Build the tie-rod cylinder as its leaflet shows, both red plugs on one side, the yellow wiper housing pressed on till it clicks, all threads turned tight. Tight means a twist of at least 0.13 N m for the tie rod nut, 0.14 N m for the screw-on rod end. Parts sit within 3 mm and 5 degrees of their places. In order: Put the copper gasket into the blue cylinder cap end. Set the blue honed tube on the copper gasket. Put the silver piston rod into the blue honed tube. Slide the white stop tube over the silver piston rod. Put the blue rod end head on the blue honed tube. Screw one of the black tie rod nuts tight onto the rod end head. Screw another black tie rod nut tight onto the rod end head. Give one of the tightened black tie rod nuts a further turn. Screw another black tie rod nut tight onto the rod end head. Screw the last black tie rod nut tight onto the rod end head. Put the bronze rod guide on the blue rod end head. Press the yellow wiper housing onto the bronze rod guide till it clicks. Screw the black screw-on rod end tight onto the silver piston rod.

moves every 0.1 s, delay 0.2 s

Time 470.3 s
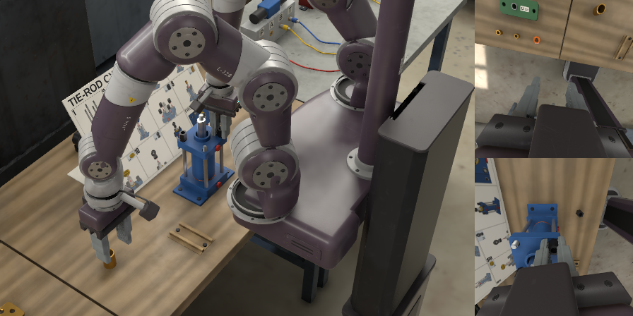C543 R491794590499600500588501452016e512671582 L446762469500600500558500582046e483646476

R502500501500529500500
R502499501500518499500
R502499501500507499500
hold
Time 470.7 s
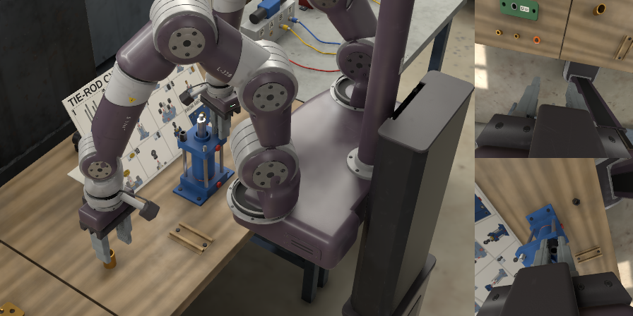C543 R491794590499600500559500419016e512671582 L446762469500600500558500582046e483646476

hold
R502499501500501500510
R502499501500501500509
hold
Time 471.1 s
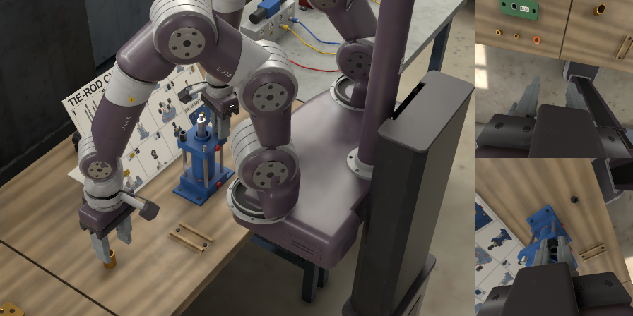C543 R491794590500600500555500416016e512671582 L446762469500600500558500582046e483646476

R502500500
hold
hold
hold
R501486500
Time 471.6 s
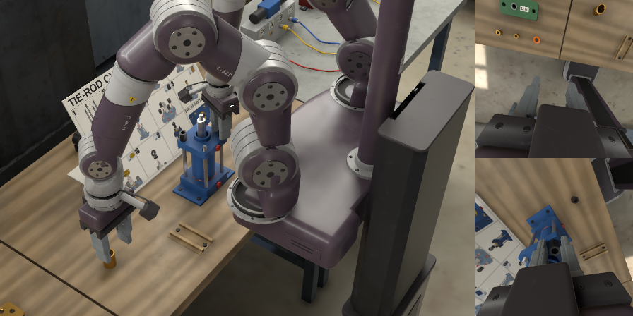C543 R491794590500600500554500416025e512671582 L446762469500600500558500582046e483646476

R500471500500499500503
R498459500500496500500
R495455499500490500500
R490465498500481500500
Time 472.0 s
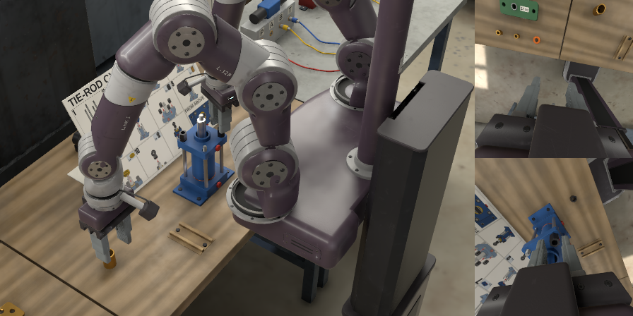C543 R491786590500600500555500416028e515666581 L446762469500600500558500582046e483646476

R484479497500473500500
R477490497499463499500
R472497496499455499500
R471500495499452500500
